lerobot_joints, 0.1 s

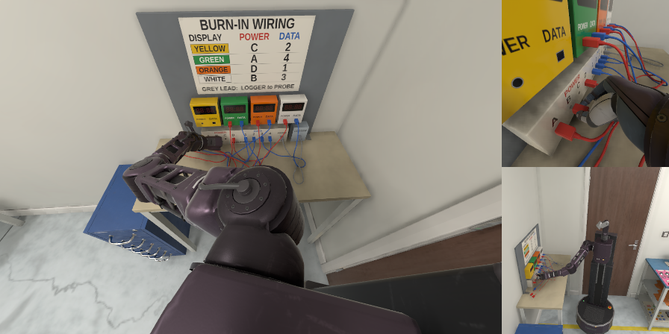R joints 67 10 109 65 -131 -38 132, 348 -619 45, 19 -61 -77, -95 -30 0, 0, tips 12 31 103, 14 50 105, 5 37 53, -9 36 47, -18 35 42. Torso joints 695. Base. Head -78 52. Camera 65 -75 609, 13 -60 -79, -98 -21 0
{"j1.pos": 67.1, "j2.pos": 9.6, "j3.pos": 109.3, "j4.pos": 65.3, "j5.pos": -131.4, "j6.pos": -37.6, "j7.pos": 132.1, "grip.pos": 0, "thumb_x.pos": 12.4, "thumb_y.pos": 30.9, "thumb_z.pos": 103.2, "index_x.pos": 13.6, "index_y.pos": 49.9, "index_z.pos": 105.3, "middle_x.pos": 5.3, "middle_y.pos": 37.4, "middle_z.pos": 52.7, "ring_x.pos": -8.9, "ring_y.pos": 36.1, "ring_z.pos": 46.6, "little_x.pos": -18.4, "little_y.pos": 35.3, "little_z.pos": 42.4, "t1.pos": 695.0, "forward.pos": 0.0, "left.pos": 0.0, "turn_left.pos": 0.0, "pan.pos": -77.9, "tilt.pos": 52.1}

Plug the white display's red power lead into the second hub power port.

{"j1.pos": 66.6, "j2.pos": 10.5, "j3.pos": 108.6, "j4.pos": 62.9, "j5.pos": -131.6, "j6.pos": -38.6, "j7.pos": 133.0, "grip.pos": 0, "thumb_x.pos": 16.7, "thumb_y.pos": 58.0, "thumb_z.pos": 89.6, "index_x.pos": 19.4, "index_y.pos": 18.6, "index_z.pos": 88.2, "middle_x.pos": 5.3, "middle_y.pos": 37.4, "middle_z.pos": 53.1, "ring_x.pos": -8.6, "ring_y.pos": 36.0, "ring_z.pos": 46.8, "little_x.pos": -17.9, "little_y.pos": 34.9, "little_z.pos": 42.7, "t1.pos": 695.0, "forward.pos": 0.1, "left.pos": -0.1, "turn_left.pos": 0.0, "pan.pos": -77.9, "tilt.pos": 52.1}
